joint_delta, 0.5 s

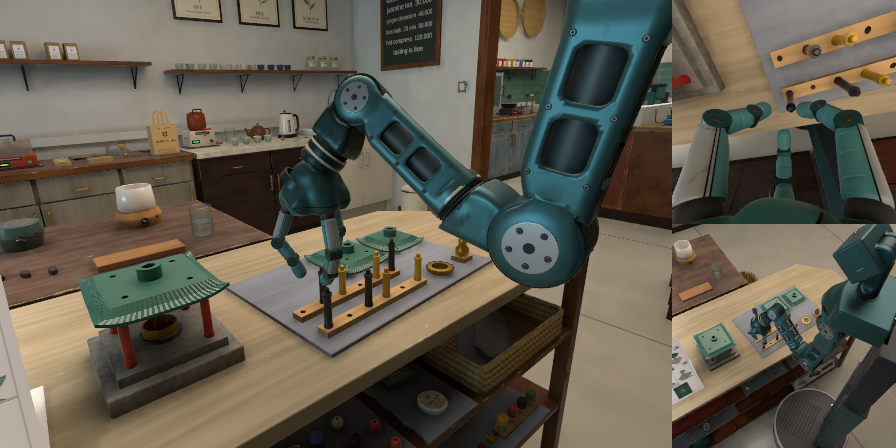R joints 17 3 125 23 -94 152, 417 -56 119, 1 0 -100, -94 -34 -1, 35, tips 0 -26 152, 23 13 152, -23 13 152. Torso joints 758. Base. Camera 164 429 360, 40 -87 -30, -91 -40 -4

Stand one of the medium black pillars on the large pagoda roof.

R513476489500527484501t500500500i500500500m500500500 B500500500
